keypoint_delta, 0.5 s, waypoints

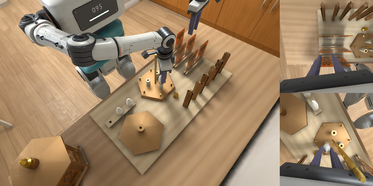R 64 658 483, 0 100 0, -8 0 100, 31. L 243 569 736, 0 100 0, -62 0 -79, 40. Base. Camera 781, -7 85 52, 100 8 0

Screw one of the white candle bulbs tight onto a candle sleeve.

R499500497461500518537501479 L500500500 B500500500
